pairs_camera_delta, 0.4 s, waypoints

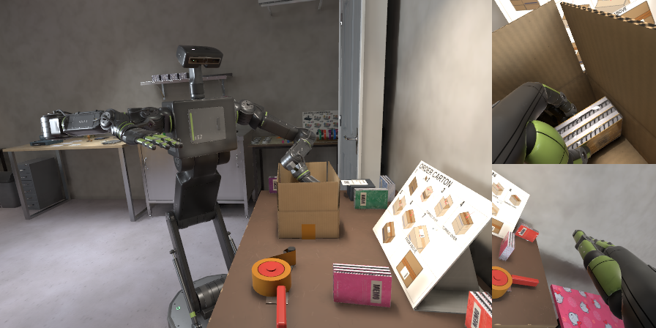R -234 6 819, 43 90 -7, 68 -37 -64, 28, tips 56 104 74, 26 141 100, 4 154 102, -18 145 98, -40 123 85. L 277 176 1103, 2 100 -6, -94 4 34, 31, tips 15 -25 124, 21 -71 125, 5 -70 125, -12 -68 122, -28 -67 109. Base. Camera 528, -7 -97 -23

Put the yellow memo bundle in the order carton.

R: grip=+1 thumb thumb_x=+1 thumb_y=+0 thumb_z=+0 index index_x=+1 index_y=+3 index_z=-4 middle middle_x=+0 middle_y=-1 middle_z=+1 ring ring_x=+0 ring_y=-1 ring_z=+1 little little_x=+0 little_y=+0 little_z=-1 | L: position x=+0 y=+0 z=+0 grip=+20 thumb thumb_x=-1 thumb_y=+11 thumb_z=+0 index index_x=+0 index_y=-11 index_z=+0 middle middle_x=+0 middle_y=-11 middle_z=+0 ring ring_x=+0 ring_y=-11 ring_z=+0 little little_x=+0 little_y=-13 little_z=+0 | base forward=+0 left=+0 turn_left=+0.0
